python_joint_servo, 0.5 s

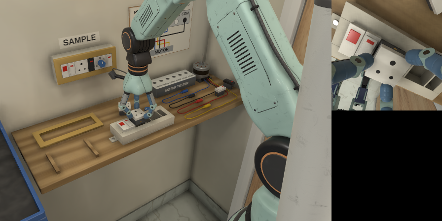R joints 15 29 99 4 43 88, 485 -133 925, 2 0 -100, -26 -96 -1, 46, tips 0 -27 146, 30 17 146, -27 15 146. Torso joints 278. Base. Camera -56 456 1470, 49 -67 -56, -79 -61 5
arm.servo_j([0.264, 0.514, 1.731, 0.064, 0.746, 1.528])
arm.gripper.move(0.046)
arm.move_thumb(0.000, -0.027, 0.146)
arm.move_index(0.030, 0.017, 0.146)
arm.move_middle(-0.027, 0.015, 0.146)
torso.move(0.278)
base.move(0.000, 0.000, 0.000)

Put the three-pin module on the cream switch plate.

arm.servo_j([0.264, 0.532, 1.739, 0.066, 0.721, 1.526])
arm.gripper.move(0.031)
arm.move_thumb(0.000, -0.018, 0.143)
arm.move_index(0.010, 0.011, 0.139)
arm.move_middle(-0.007, 0.009, 0.139)
